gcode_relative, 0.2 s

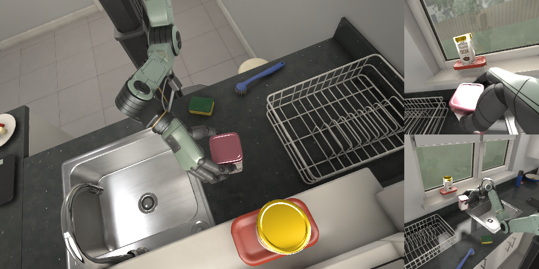R 148 -699 256, 74 -1 -68, -2 -100 0, 69, tips 19 12 149, 27 100 150, 5 100 150, -16 99 146. Camera 149 -901 813, -8 43 -90, 97 -16 -17

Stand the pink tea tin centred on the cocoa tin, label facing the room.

G91 G1 X4.7 Y-9.8 Z45.3 A0.1 B-0.3 C-8.3 S53.6
